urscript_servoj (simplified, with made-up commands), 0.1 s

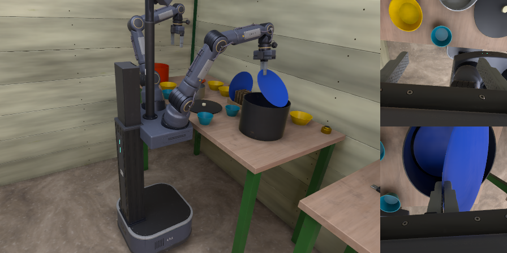R joints -12 23 -14 57 -26 99 -16, 497 -343 339, 1 -19 -98, 18 -97 19, 2. L joints 13 -7 18 79 -19 109 -1, 320 313 392, 0 0 -100, 0 -100 0, 110. Torso joints 588. Base. Camera -625 -1304 681, 51 74 -44, 84 -54 6
right: servoj([-0.2140, 0.3931, -0.2412, 0.9928, -0.4537, 1.7285, -0.2716])
right: rq_move(250)
left: servoj([0.2224, -0.1138, 0.3142, 1.3714, -0.3311, 1.8938, -0.0146])
left: rq_move(0)
set_torso([0.588])
set_base([0.000, 0.000, 0.0000])

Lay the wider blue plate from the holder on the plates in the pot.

right: servoj([-0.1960, 0.3857, -0.2443, 1.1329, -0.4492, 1.6032, -0.2332])
right: rq_move(254)
set_base([0.000, 0.000, 0.0001])
